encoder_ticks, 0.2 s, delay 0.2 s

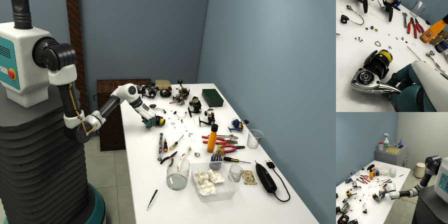R joints 0 9 111 -26 -93 68, 382 -364 13, 3 1 -100, 34 -94 0, 0, tips 16 53 117, 26 47 123, 5 44 119, -10 40 63, -21 39 57. Torso joints 306. Camera -636 -1075 877, 73 43 -53, 54 -84 8
2049,2148,3307,1756,994,2822,0,16,53,117,26,47,123,5,44,119,-10,40,63,-21,39,57,306

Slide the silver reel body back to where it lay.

2050,2148,3307,1756,994,2822,0,18,58,116,20,38,118,6,42,120,-10,40,59,-21,40,54,306
